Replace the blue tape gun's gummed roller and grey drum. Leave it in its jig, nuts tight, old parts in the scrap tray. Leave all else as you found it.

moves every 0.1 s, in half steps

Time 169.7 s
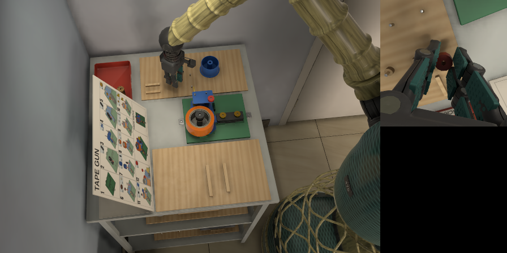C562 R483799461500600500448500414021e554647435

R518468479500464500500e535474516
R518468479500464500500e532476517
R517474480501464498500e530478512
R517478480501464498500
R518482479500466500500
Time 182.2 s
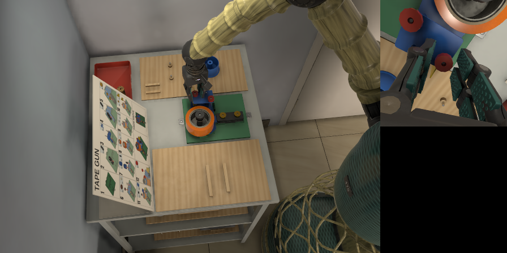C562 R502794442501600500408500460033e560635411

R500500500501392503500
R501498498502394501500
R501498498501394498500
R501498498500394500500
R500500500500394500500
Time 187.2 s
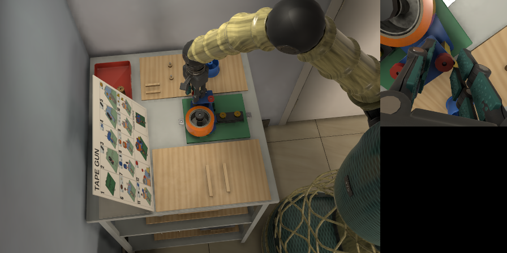C562 R502794442500600500432500573033e552642386

R501498503500394500500
R502498501500392500500
R501500498502394501500
R499498497502394501500
R501498498500394500500
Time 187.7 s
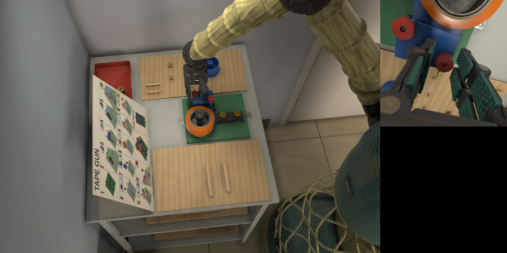C562 R502794442500600500402500480033e559636407

R500498500500392500500
R500500500500394500500
R500498500500394500500
R501500498500394500500
R501500498500396500500
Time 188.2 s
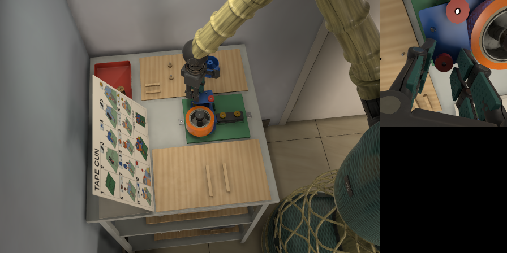C562 R502794442500600500467500406033e566635428

R500498500502394501500
R500498500502392501500e527514581
R501500498500394500500
R500500500500394500500
R500500500500392500500
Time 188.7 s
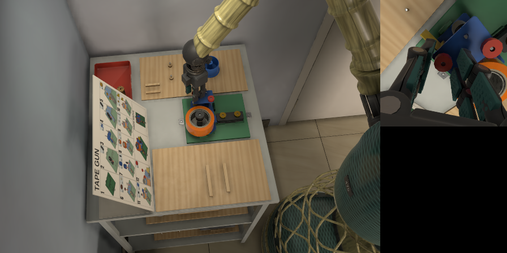C562 R502794442500600500564500423033e573639450

R501498498500394500500
R501498498502394501500
R500500500502400501500
R500500500500430500500
R500500500500462500500
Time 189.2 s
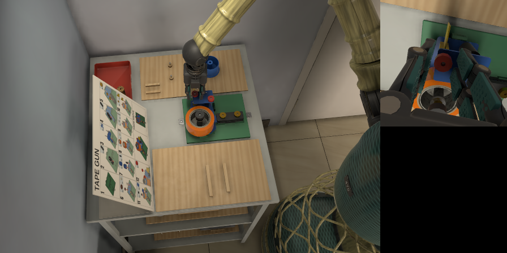C562 R502794443500600500600500502033e580648469

R501498498500486500500
R501498496500496500500
hold
R502500501500502500479
hold
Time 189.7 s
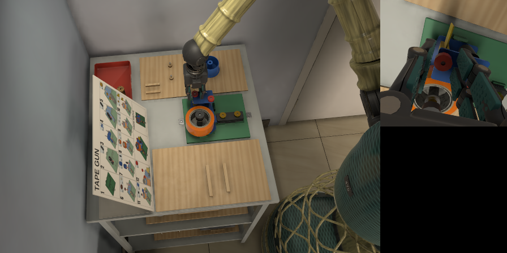C562 R502794442500600500600500509028e580648470

R501500498500500500500
hold
hold
hold
R502500501500546500500e492486474
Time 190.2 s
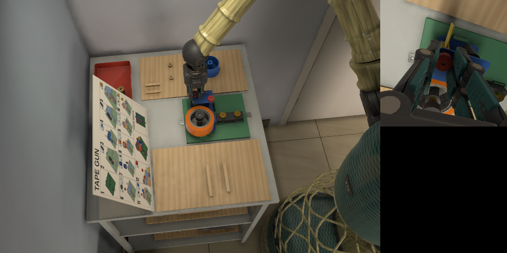C562 R502794442500600500600500505021e580648470

R502500501500592500500
R501500498500608500500
R502500501501608498500
R502500501501608498500
R502502501501608498500
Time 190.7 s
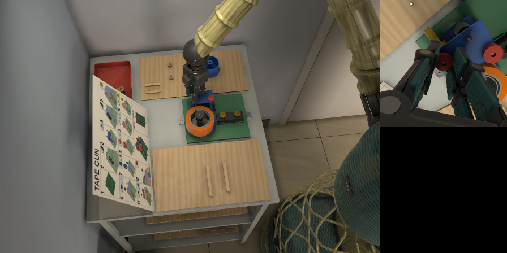C562 R502794442499600500557500418021e574639451

R502502501501608498500
R502502501499610497500
R502502501499610497500
R502502501501608498500
R502502501501608498500
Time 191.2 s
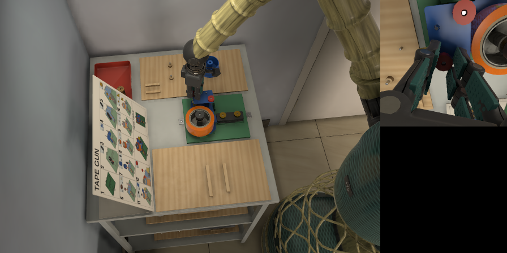C562 R502794442499600500459499409021e567635429

R503502499501608498500
R502502501499608497500
R502502501499610497500e472506427
R502502501501608498500
R503502499501608498500
